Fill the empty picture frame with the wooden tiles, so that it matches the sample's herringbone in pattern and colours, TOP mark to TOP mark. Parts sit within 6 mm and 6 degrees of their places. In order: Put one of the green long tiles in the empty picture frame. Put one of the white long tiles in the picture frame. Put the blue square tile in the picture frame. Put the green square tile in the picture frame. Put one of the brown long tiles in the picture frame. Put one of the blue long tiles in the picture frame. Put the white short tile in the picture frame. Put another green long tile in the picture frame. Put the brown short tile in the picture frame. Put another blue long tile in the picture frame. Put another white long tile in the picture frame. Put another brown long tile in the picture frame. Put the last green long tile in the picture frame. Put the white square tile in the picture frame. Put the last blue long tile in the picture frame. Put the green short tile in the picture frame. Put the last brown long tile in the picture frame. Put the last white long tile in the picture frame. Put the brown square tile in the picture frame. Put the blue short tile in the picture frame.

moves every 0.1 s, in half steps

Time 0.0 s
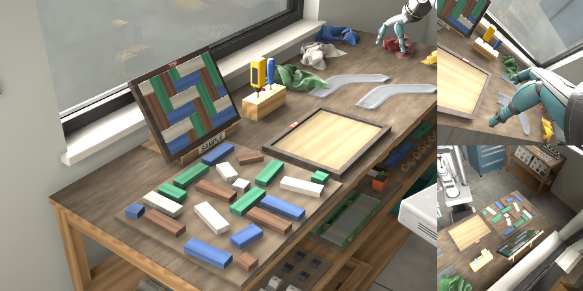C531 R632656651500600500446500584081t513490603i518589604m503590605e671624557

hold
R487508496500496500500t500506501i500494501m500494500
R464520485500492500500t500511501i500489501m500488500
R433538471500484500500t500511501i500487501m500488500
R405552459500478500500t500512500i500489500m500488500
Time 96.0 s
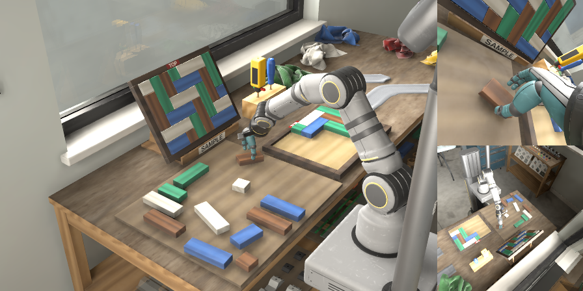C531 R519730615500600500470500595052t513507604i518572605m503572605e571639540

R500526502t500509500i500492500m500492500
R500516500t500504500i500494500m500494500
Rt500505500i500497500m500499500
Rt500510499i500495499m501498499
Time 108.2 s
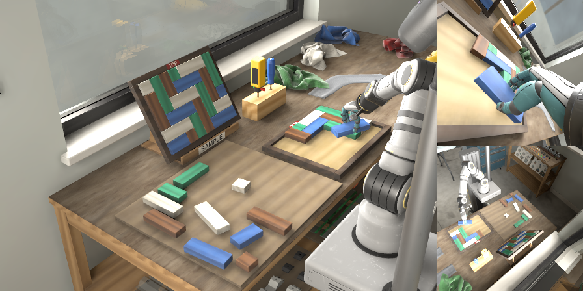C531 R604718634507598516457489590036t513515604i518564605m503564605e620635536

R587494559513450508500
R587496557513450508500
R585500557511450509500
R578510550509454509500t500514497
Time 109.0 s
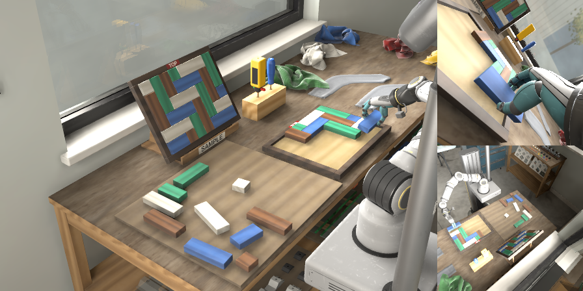C531 R625722648491596525425477561036t513515604i518564605m503564605e643663547

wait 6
R498498500
hold
hold
R498512502
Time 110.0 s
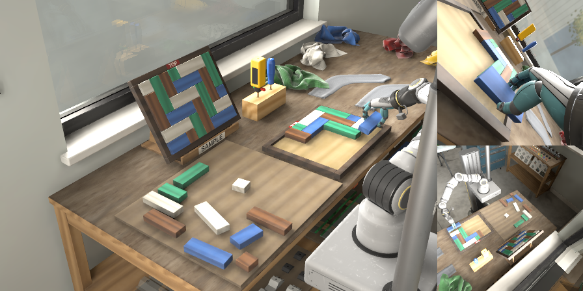C531 R625722648490596525424477561036t513515604i518564605m503564605e643664547

R498528502498500502500
R499540504
R501540506
R503532506
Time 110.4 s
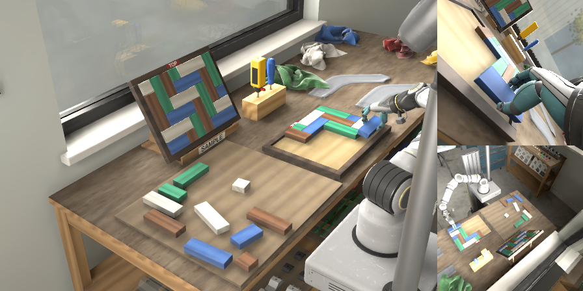C531 R625727649489596524424476561036t513515604i518564605m503564605e643667549

R503522506t500510499i500493499m500496500
R503512504t500503500i500498500m500499500
R501506504t500499500i500501500m500501500
R501502504t500499500i500501500
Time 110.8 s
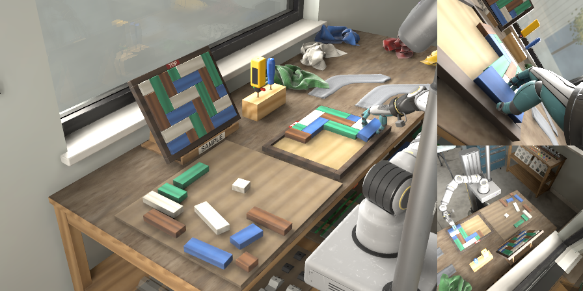C531 R625730649489596524424476561038t513515604i518565606m503565605e643669550

R499498504t499498500i500502500m500502500
Rt499497500i500502500m500502500
Rt499493500i500505500m500505500
Rt499493500i500504500m500504500
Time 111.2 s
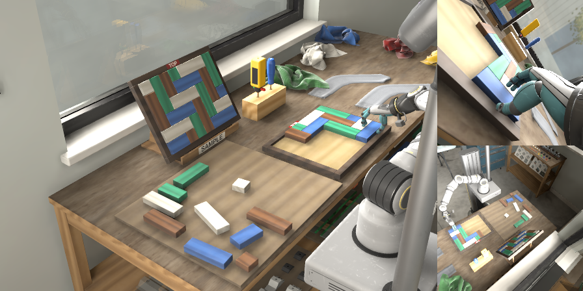C531 R626730650489596524424476561043t513513604i518568606m503568605e643669550

Rt499493500m500502500
Rt499494500
R498500500
R498496500t500496500
R498476500
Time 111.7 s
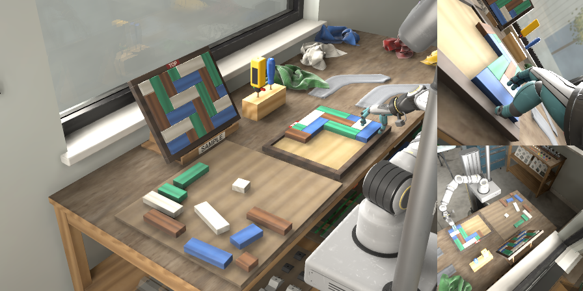C531 R625729650489596524424476561051t512507604i518571606m503570605e643669550

R492452497500498500500t500496500i500501500m500501500
R465440479498492498500t501500500
R433444457496484499500t500502500
R404462436495476497500
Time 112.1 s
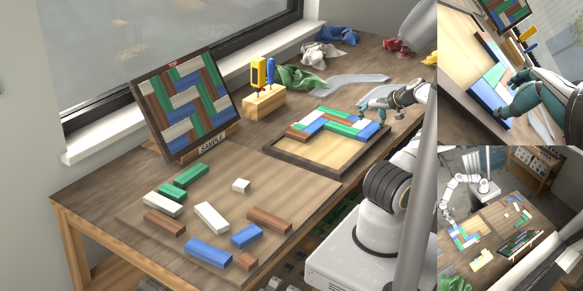C531 R621722647489597523422477559054t513505604i518572606m503571605e642664548

R389480425494472497500t500502500
R380492418494470497500
R377498416494470497500
R375500414494470497500
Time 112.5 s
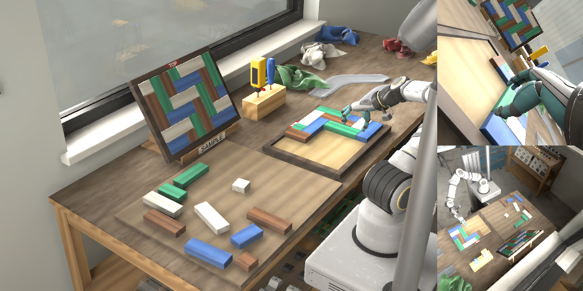C531 R604720635488597519414480547053t512506604i518572606m503571605e641655542

R375500414494468497500
R375500412494468497500
R379500412495468497500
R379500412495470497500
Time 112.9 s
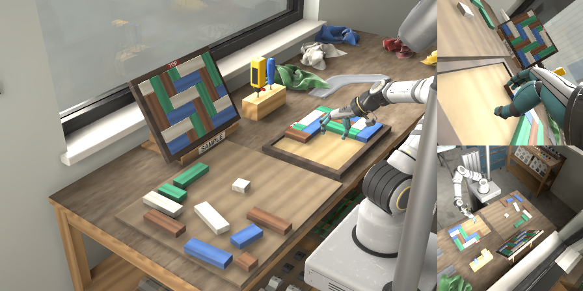C531 R585720621487598514407483533052t512506604i518572606m503571605e637649540

R379500412495470495500
R378500410495470495500
R380500410495468495500
R380500408495468495500
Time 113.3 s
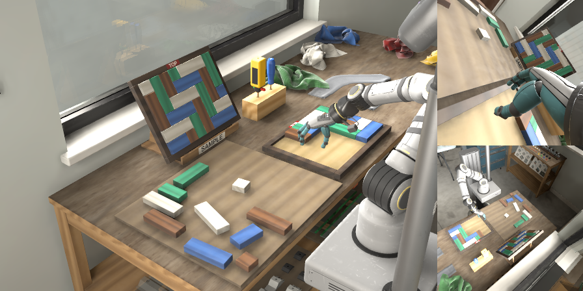C531 R566720607488599510402486517052t512506604i518572606m503571605e632644539

R382500407495468495500
R382500407495470495500
R384498405495470495500
R384498405495470495500
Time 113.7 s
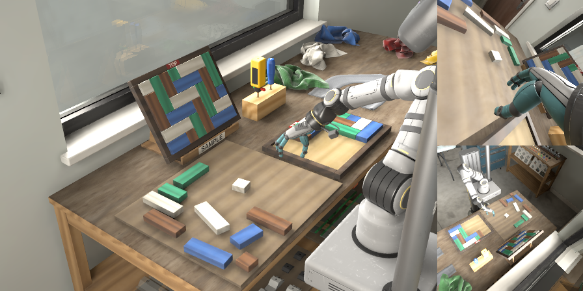C531 R548720593490599506401490501052t512506604i518572606m503571605e625640541

R384498405497468496500
R386500403497468496500
R386500403497468494500
R387500400497468494500
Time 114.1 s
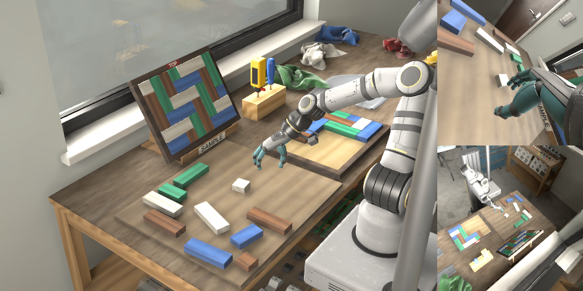C531 R530719578492600503402492484052t512506604i518572606m503571605e616638544

R387500400497470494500
R387500400499470494500
R387498399499470494500
R389498398499468494500
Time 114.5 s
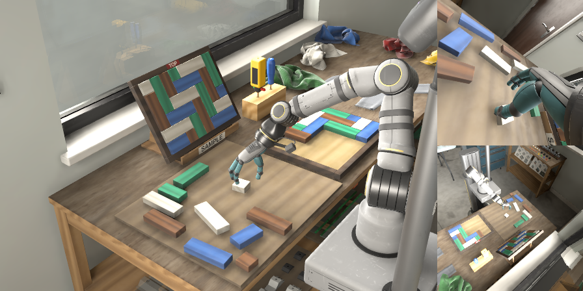C531 R512720562496600501405496468052t512506604i518572606m503571605e603637547

R391498398499468494500
R391504398499470496500
R397510401499472496500
R421528422499478496500
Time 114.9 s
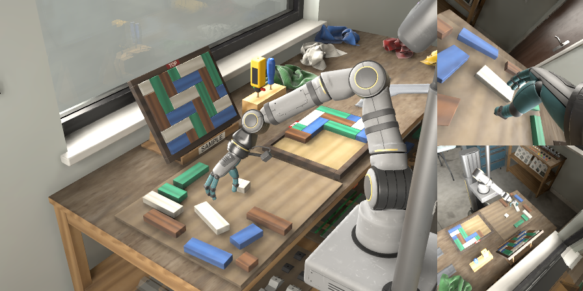C531 R495720546499600500412499453052t512506604i518572606m503571605e587639549

R446542447500484498500
R472538474
hold
R497510496
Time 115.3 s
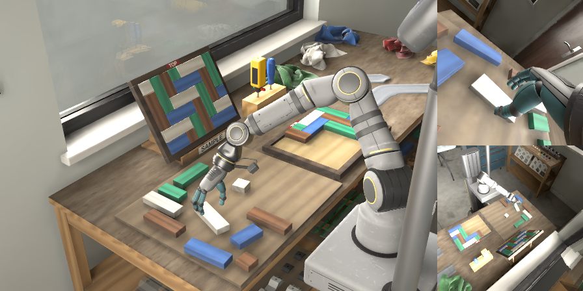C531 R488726539500600500415500447052t512506604i518572606m503571605e579643551

hold
hold
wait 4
R502498502
hold
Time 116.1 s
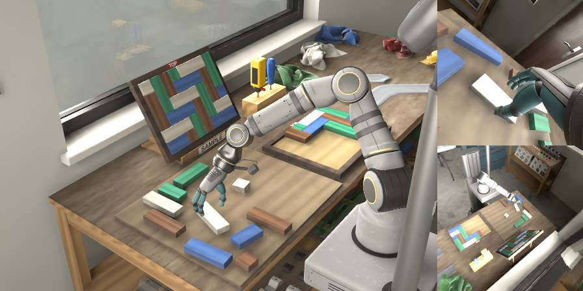C531 R489726539500600500415500447052t512506604i518572606m503571605e579643551

hold
hold
R500512502
R500526500
R500534500
